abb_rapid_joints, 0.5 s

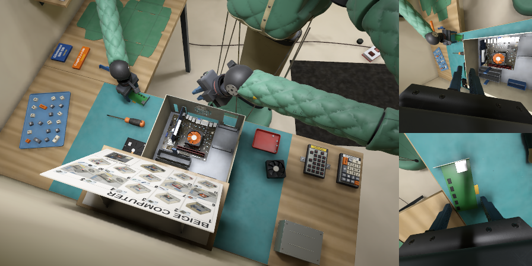R joints 42 63 -76 110 59 -70 -47, 596 -379 12, 0 0 -100, 99 11 0, 68. L joints 101 49 -112 136 75 -38 -89, 558 23 375, 14 -60 -79, 5 80 -60, 17. Torso joints 914. Base. Camera 901 297 1138, -28 -23 -93, -60 80 -1
T_ROB_R: MoveAbsJ [42.1,63.0,-76.2,109.6,58.9,-70.1,-46.8], vmax, fine, tool0;
T_ROB_R: g_MoveTo 67.9;
T_ROB_L: MoveAbsJ [101.0,49.0,-112.2,135.7,75.4,-37.6,-88.6], vmax, fine, tool0;
T_ROB_L: g_MoveTo 16.9;
Set_torso [914.5];
Set_base [0.0,0.0,0.0];

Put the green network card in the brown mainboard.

T_ROB_R: MoveAbsJ [41.9,62.8,-76.3,109.2,58.7,-69.8,-46.8], vmax, fine, tool0;
T_ROB_R: g_MoveTo 29.4;
T_ROB_L: MoveAbsJ [101.0,48.9,-112.2,135.6,75.5,-37.6,-88.7], vmax, fine, tool0;
